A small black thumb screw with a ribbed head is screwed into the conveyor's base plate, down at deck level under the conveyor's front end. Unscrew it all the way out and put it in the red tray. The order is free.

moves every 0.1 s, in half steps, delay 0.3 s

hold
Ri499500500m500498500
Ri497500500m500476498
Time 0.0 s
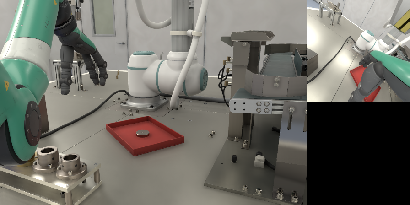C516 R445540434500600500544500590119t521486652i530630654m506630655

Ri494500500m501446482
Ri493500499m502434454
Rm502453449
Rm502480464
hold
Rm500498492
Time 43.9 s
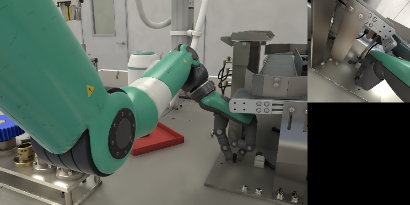C516 R547579396505600497590494456000t519544653i526569656m509555589

Ri500484495
Rt506517496i500484495
Rt497502500i504498500
Rt494500500i505502500
Rt496498500i504504500
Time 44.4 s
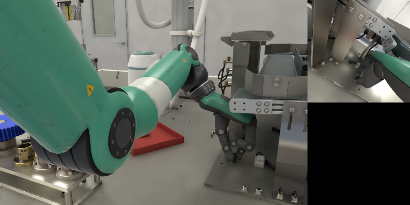C516 R547578396505600498590494456000t513548653i531566656m509555589

Rt500496500i500506500
Rt506493500i495510500
Rt511492500i490510500
Rt511494500i490507500
Rt508501499i494498499
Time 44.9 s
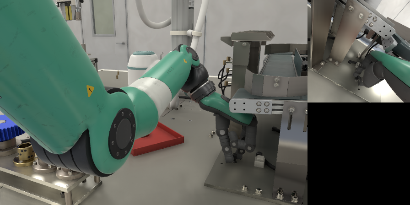C516 R547579396505600497590494456000t509546653i535566656m509555589

Rt505511497i499489497
Rt503518496i502483496
Rt499516496i503483495
Rt499516496
Rt499516495i503483494
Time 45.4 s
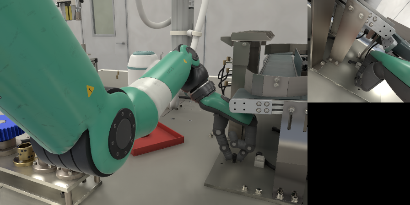C516 R547579396505600497590494456000t522544653i524570655m509555589

Rt500517495i503483494
Rt501518495
Ri503483494
Rt502519496i503483495
hold
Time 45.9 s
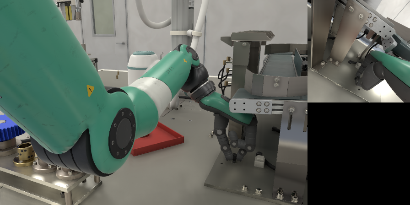C516 R547579396505600497590494456000t518545653i526569655m509555589

Ri500483494
Rt498502500i503499500
Rt496500500i504501500
Rt495498500i505503500
Rt498497500i502504500
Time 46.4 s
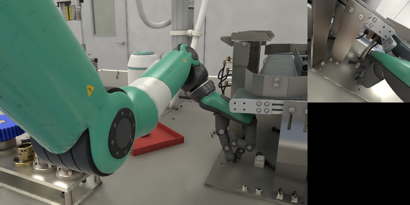C516 R547579396505600498590494456000t512549653i533564655m509555589

Rt504494500i497507500
Rt510492500i491508500
Rt512493500i488507500
Rt509498500i491501500
Rt506507498i497492498
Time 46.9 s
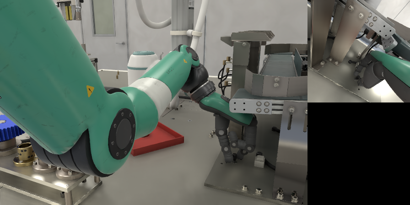C516 R547579396505600497590494456000t511545653i534570655m509555589

Rt503515496i501484496
Rt503518496i503483496
Rt499516496i503483495
Rt499516495
Rt500517495i503483494
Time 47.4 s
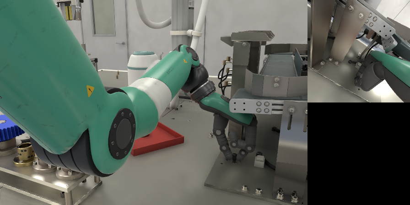C516 R547579396505600497590494456000t522544653i524570655m509555589

Rt501517495
Rt502518495i503483494
Rt503518496
Rt503519496i502483495
Rt504519496
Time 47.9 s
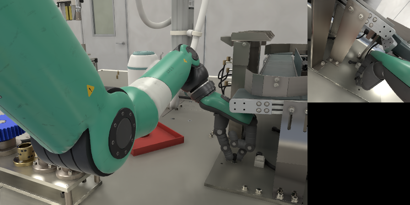C516 R547579396505600497590494456000t517545653i527568655m509555589

Rt505518496
Rt496502500i504499500
Rt495499500i506502500
Rt497498500i505503500
Rt501495500i500506500
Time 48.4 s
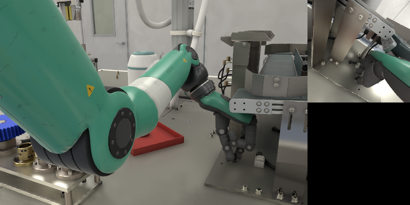C516 R547578396505600498590494456000t512549653i532564656m509555589

Rt507492500i494510500
Rt511492500i490511500
Rt511496500i491506499
Rt507503499i495498499
Rt504513497i499488497
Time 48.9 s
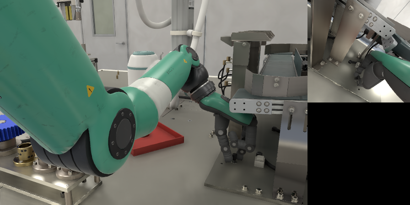C516 R547579396505600497590494456000t513543654i532569656m509555589

Rt503518495i502483495
Rt499516495i503483495
Rt498516495
Ri503483494
Rt500517495
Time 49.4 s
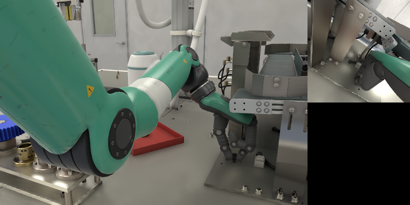C516 R547579396505600497590494456000t522544653i525570655m509555589

Rt501518496i503483494
Rt502519496
Ri502484495
Rt505518496i500484495
Ri499484495
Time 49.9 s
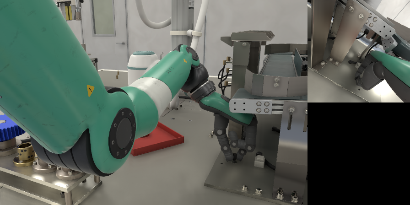C516 R547579396505600497590494456000t516546653i529567655m509555589

Rt497502500i502500500
Rt496499500i504502500
Rt496498500i505504500
Rt500496500i502507501
Rt505493500i497511501
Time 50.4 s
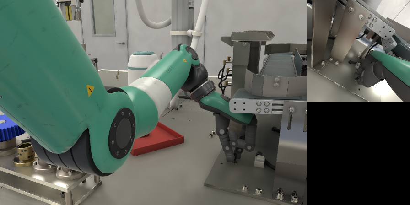C516 R547579396505600498590494456000t510549653i533562655m509555589

Rt511492500i492512500
Rt512494500i490509499
Rt509500499i493501499
Rt505509498i498491498
Rt503516496i501484496
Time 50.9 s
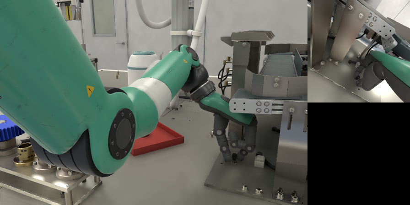C516 R547579396505600497590494456001t516541653i530572655m509555589

Rt498517496i502483495
Rt498516496
Ri503483495
Rt500517495i504483494
hold
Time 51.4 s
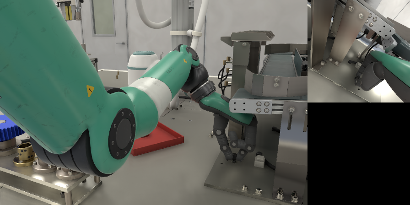C516 R547579396505600497590494456000t521544653i524569655m509555589

Rt500518495
Rt500519495i502483494
Rt500519496i502483495
Rt501519496
Rt492504499i503497499
Rt491502499i504500500
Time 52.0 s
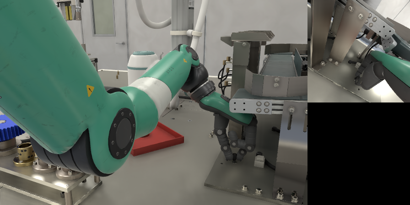C516 R547579396505600497590494456000t520545654i528569656m509555589

Rt490501499i506501500
Rt496499499i503503500
Rt502495500i498506500
Rt509493500i492507500
Rt512493500i489506500
